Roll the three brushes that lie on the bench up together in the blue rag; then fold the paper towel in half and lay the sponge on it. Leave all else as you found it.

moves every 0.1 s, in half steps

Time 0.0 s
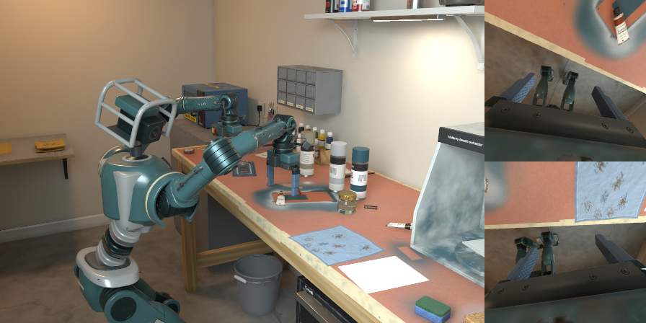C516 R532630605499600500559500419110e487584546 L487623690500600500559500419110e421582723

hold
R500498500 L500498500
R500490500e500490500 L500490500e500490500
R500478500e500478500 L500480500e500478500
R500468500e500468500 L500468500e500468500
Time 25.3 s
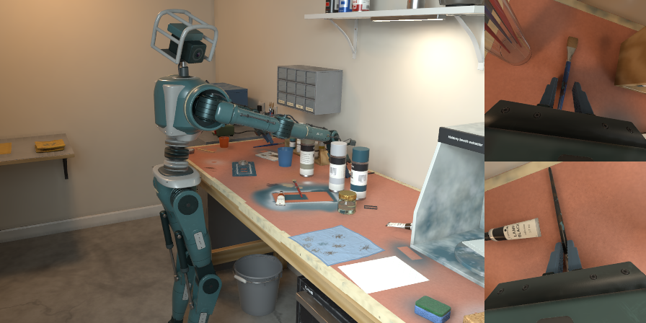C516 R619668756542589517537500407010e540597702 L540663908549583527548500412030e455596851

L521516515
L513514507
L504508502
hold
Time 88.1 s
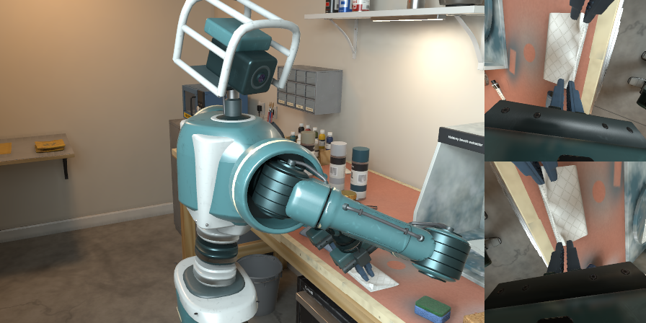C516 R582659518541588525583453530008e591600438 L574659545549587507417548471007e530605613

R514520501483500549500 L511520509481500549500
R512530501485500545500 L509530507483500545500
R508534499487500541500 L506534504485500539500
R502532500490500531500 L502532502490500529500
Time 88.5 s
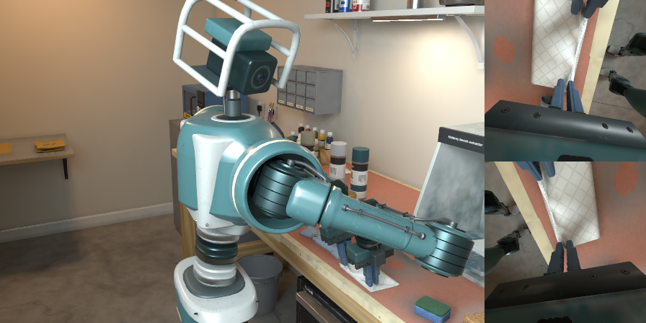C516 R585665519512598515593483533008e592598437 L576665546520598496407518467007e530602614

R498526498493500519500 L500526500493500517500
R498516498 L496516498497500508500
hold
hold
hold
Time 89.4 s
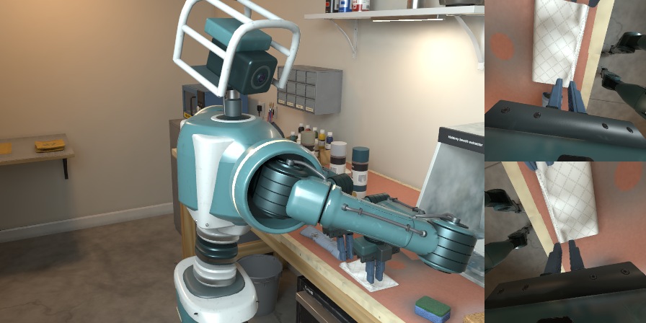C516 R587659516505599512594491534020e592593435 L575659549514599494406511467017e529599616

R565456431490494505540 L468442566507500489540e451456551
R573472423490492505540 L461456577509498487534e434460557
R577482421488492505532 L458466583511498485500e422462556
R575484423488494505500 L459468581511500485500e413466552
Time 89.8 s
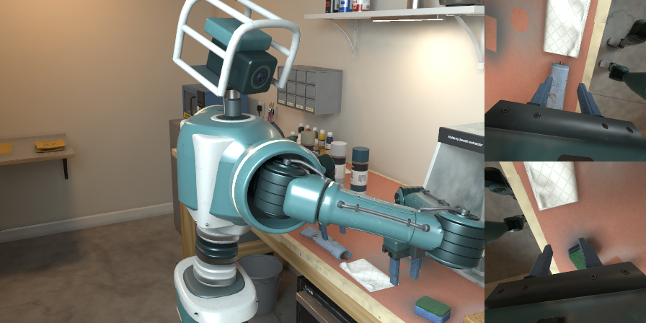C516 R601653501501600505592497539056e591586424 L567649564523597500408522467053e516591628

R566486433490494505500 L465472571509500489500e419474542
R550488446492494503500 L472478554507500491500
R528494470 L484488529
R511498489 L495496510
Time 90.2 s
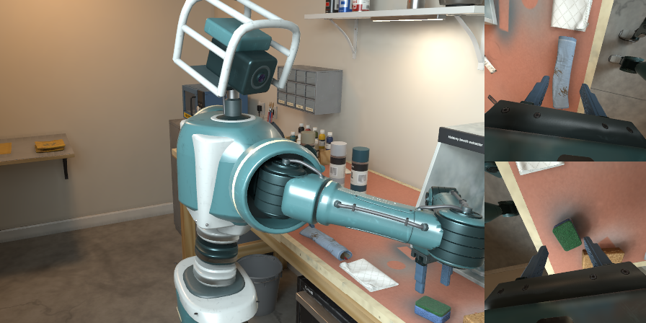C516 R612650490499600500591501543070e589583419 L561644575529595505410529469060e502587634

hold
hold
hold
hold
R498500502
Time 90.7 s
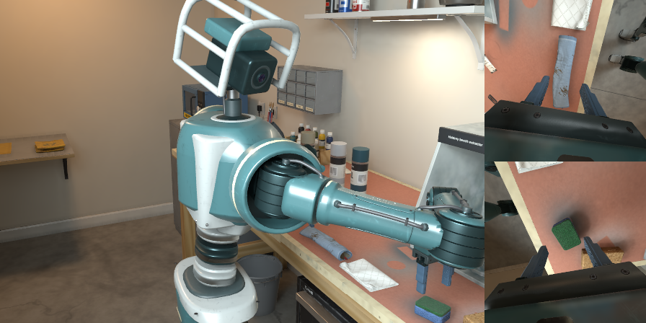C516 R612650489499600500590501543070e589583419 L561644575529595505410529469060e502587634

R498500504
hold
hold
hold
R502512500500488500494
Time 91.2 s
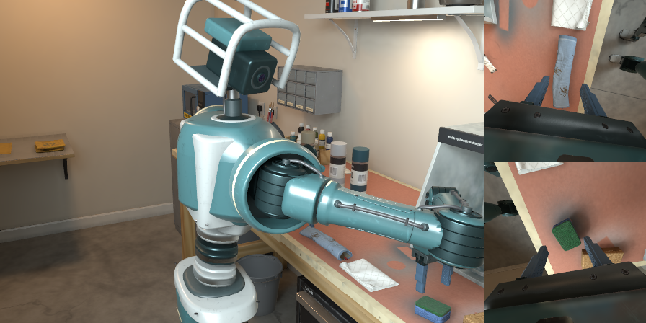C516 R612650490499600500590501543070e589583420 L561644575529596505410529469060e502587634

R502524498500476500500
R504536498500464502500
R506542498500458500500
R504550498500470500500
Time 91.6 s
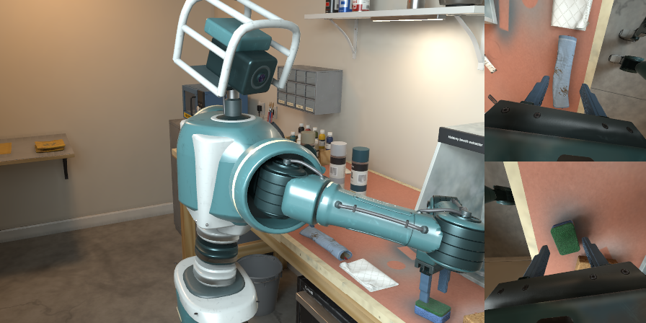C516 R613657490499600500578501562064e589586420 L561644575529596505410529469060e502587634

R502550498
R500544500
R500534500500502500476
R500520500
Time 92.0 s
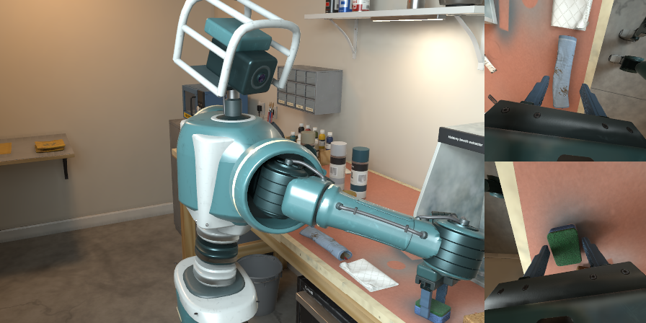C516 R613666489499600499575501566059e589590422 L561644575529596505410529469060e502587634

hold
hold
hold
hold
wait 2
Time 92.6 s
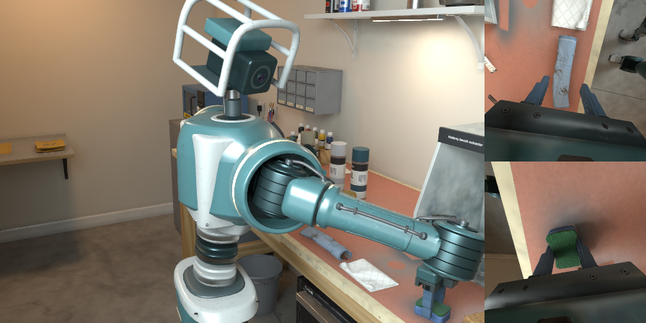C516 R613667489499600500575501566041e589590422 L561644575529596505410529469060e502587634

R500476500
R496450506500504500500
R486434527500512498500e509474507
R472440552500516500500e516478529
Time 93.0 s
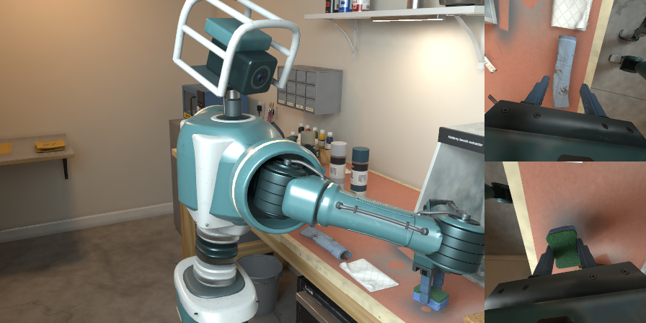C516 R611657493499600500579501562041e589587422 L561644575529596505410529469060e502587634

R459462575500518500500e522486551
R452484586500520500500
R450496590500520500500
R450498592500518500500
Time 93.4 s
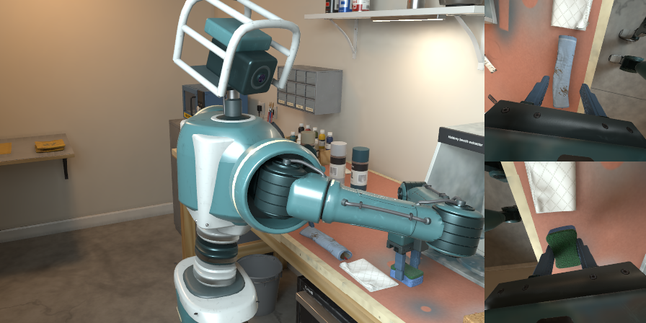C516 R601653510499600499587501550041e594586435 L561644575529596505410529469060e503587634

R450500592500518500500
R448500592500520500500
R450502590502522500500
R454512585502520500500e496512584
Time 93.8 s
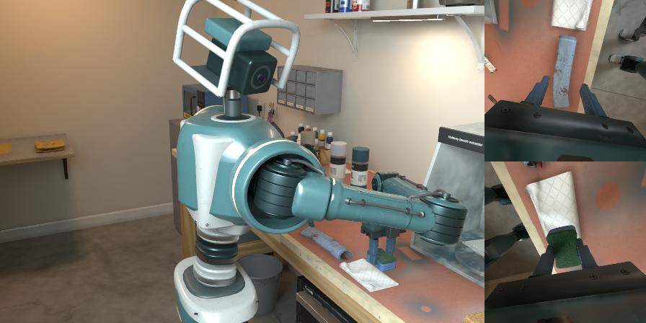C516 R591653529499600500593501537041e595590453 L561644575529596505410529469060e503587634

R466542560500512500500
R482568531
R493562511
R498536502502500500527
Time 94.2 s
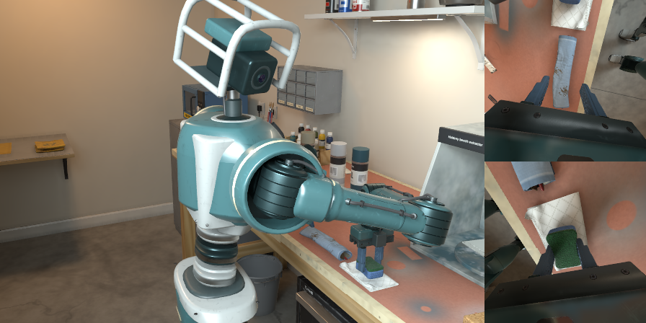C516 R587664536499600499594501534043e593595462 L561644575529596505410529469060e503587634

R500514500
hold
hold
hold
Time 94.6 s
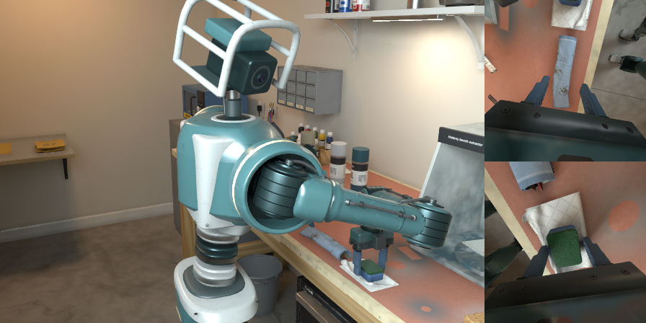C516 R587666536499600500594501534068e593596462 L561644575529596505410529469060e502587634

hold
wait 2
R502476500
R502450500
R494424498
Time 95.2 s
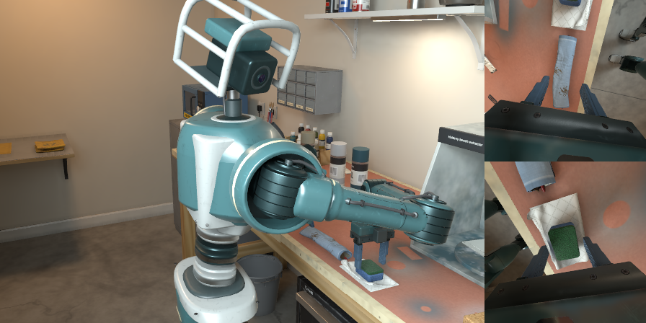C516 R587659536499600500594501534068e594594462 L561644575529596505410529469060e502587634

R485412493
R477406488e511450489
R469412486
R469424488
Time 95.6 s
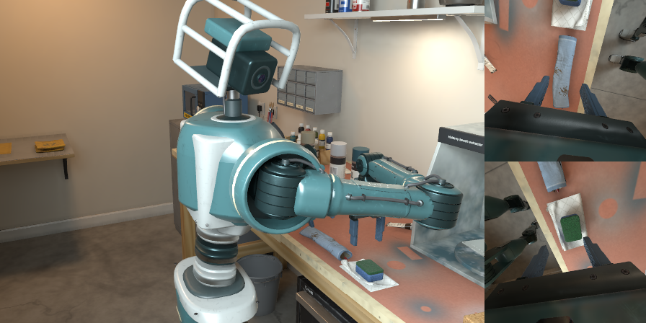C516 R582640533499600500594501534068e596585460 L561644575529596505410529469060e502587634

R475442490
R487468493
hold
hold
hold
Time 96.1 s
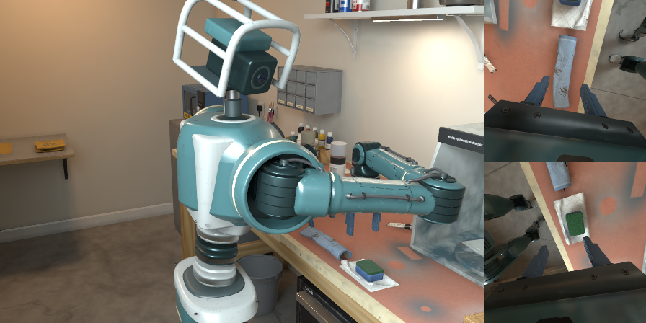C516 R580634532499600500594501534068e596581459 L561644575529596505410529469060e502587634

R500500500 L513510481494500504460
L525518460487500511460
L538528437481502517460
L543532427477502520460
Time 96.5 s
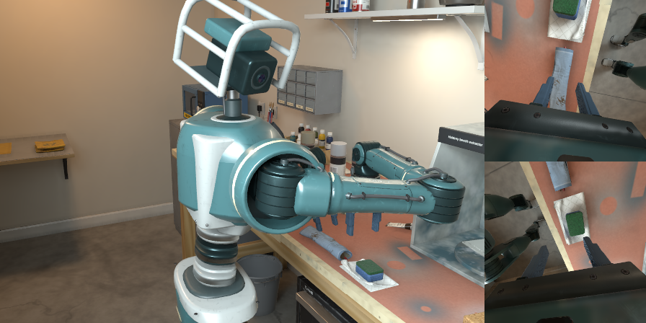C516 R580634532499600500594501534068e596581459 L566647568523597498408520467039e510590631

L547534421475502522500
L545536423475502520500
L532546436481502515500e547530461
L517556453488502507500e530526470
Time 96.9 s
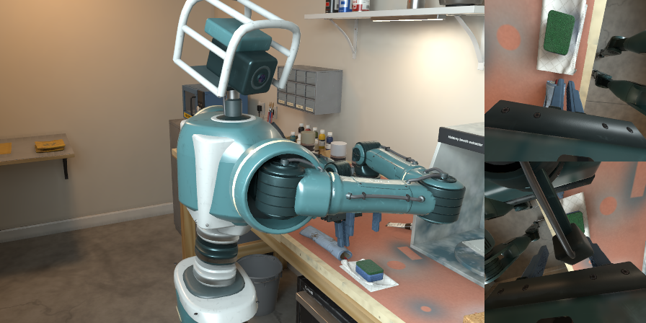C516 R580634532499600500594501534068e596581459 L575656553508598481406502467005e524597622

L500556472496500502500e513526481
L493548484
L489534491
L492522495
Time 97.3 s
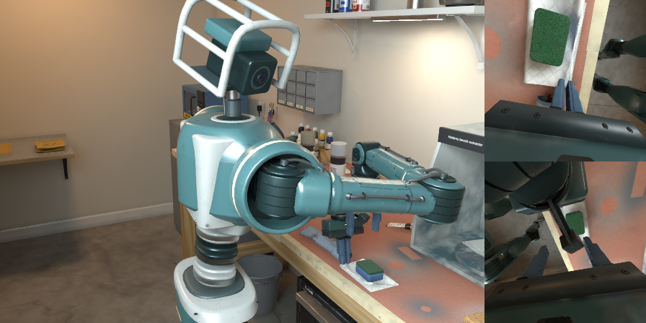C516 R580634532499600500594501534068e596581459 L574666548507598480406500467005e525601619

L494512498
L498500502
L498474504
L497450510500500500540
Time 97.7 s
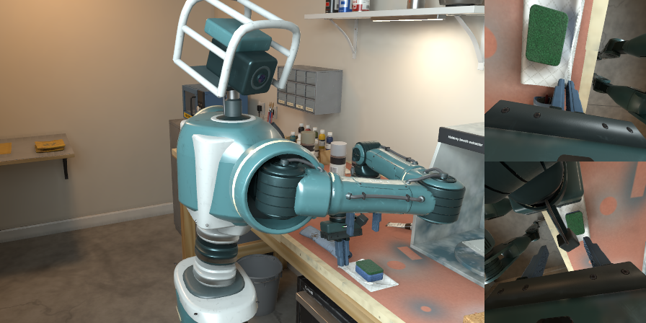C516 R580634532499600500594501534068e596581459 L573665548507598480406500467005e525601619

L488430527500500500540
L479420546500500500540
L472424562500500500540
L469434568
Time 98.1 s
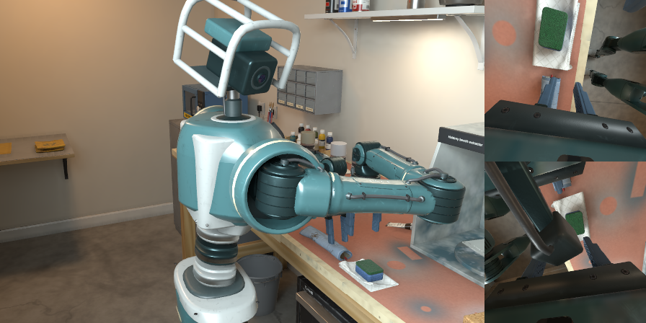C516 R580634532499600500594501534068e596581459 L569650557508598480406500466038e518593626

L470446562
L477460550
L488478529
hold
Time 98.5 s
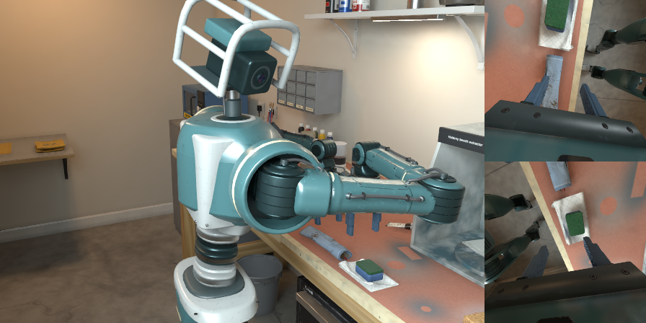C516 R580634532499600500594501534068e596581459 L565641567508598480406500466060e508588632

hold
hold
hold
L498500500
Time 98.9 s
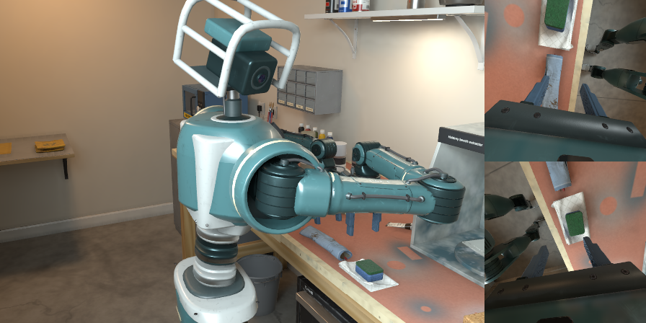C516 R580634532499600500594501534068e596581459 L564641567507598480406500466060e508588632

hold
L500500500
hold
hold
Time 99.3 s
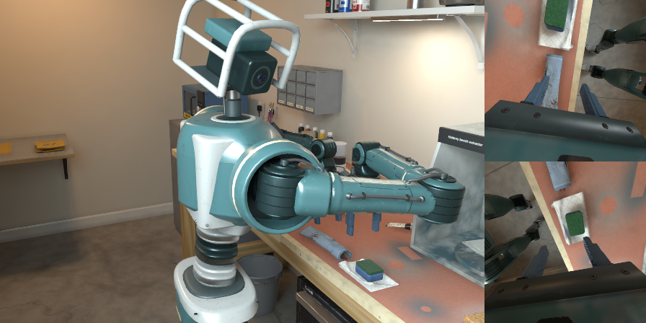C516 R580634532499600500594501534068e596581459 L564641567507598480406500466060e508588632

hold
hold
hold
hold
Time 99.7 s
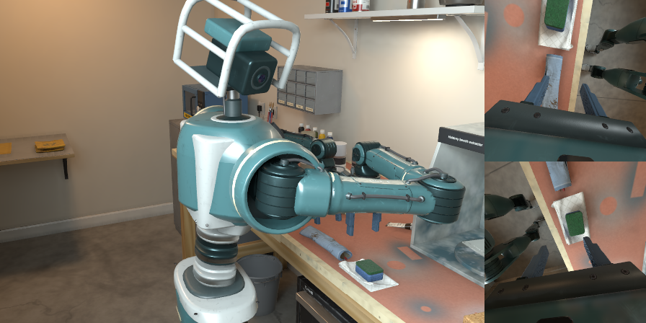C516 R580634532499600500594501534068e596581459 L564641567507598480406500466060e508588632

done
